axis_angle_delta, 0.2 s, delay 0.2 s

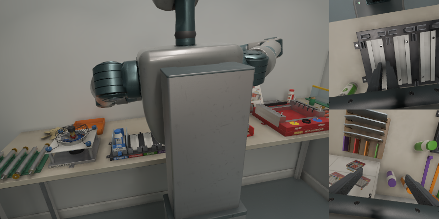R 604 -301 169, 0 0 -100, 0 100 0, 128. L 407 -11 50, 0 0 -100, 1 100 0, 11. Base. Camera -562 174 601, 91 -14 -38, -18 -98 -6

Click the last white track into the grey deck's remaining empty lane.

right position: 0.0 0.0 0.0; rotation: -0.73 -0.68 0.08 0.1
left position: 0.0 0.0 -1.6; rotation: -0.84 -0.54 0.03 0.1; gripper: 0.0
base: 0.0 0.0 0.0
